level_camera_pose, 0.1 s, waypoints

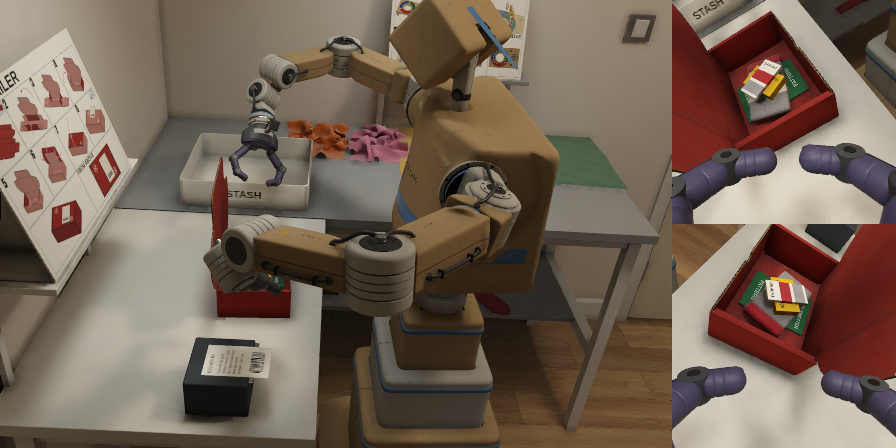R -147 722 1364, 1 65 -76, -88 -36 -31, 47, tips 0 -32 130, 0 32 131. L -115 723 992, 5 65 76, 90 30 -31, 13, tips 0 18 129, 0 -12 128. Base. Camera 1680, 3 52 86, 100 -6 0
R463680591501565424412464469047t500500500i500500500 L471681498505565576590530469013t500500500i500500500 B500500500

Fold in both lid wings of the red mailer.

R458679594495555417405473488046 L468680495504555584596522481021t500501501i500493503 B500500499
